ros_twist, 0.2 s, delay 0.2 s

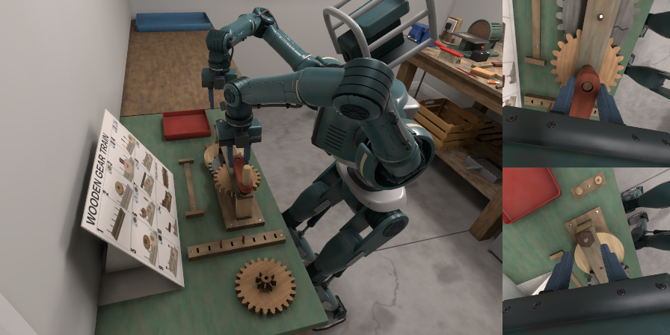R 410 -220 191, 0 0 -100, -98 21 0, 44. L 409 51 160, 0 -1 -100, -100 1 0, 33. Base. Camera 569 712 694, -22 -74 -63, -97 25 4

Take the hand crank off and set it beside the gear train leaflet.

right_twist: {linear: {x: 0.000, y: 0.000, z: 0.000}, angular: {x: 0.00, y: 0.00, z: 0.00}}
right_gripper: {position: 0.044}
left_twist: {linear: {x: -0.001, y: 0.003, z: 0.083}, angular: {x: 0.00, y: 0.00, z: 0.00}}
left_gripper: {position: 0.022}
cmd_vel: {linear: {x: 0.000, y: 0.000}, angular: {z: 0.00}}
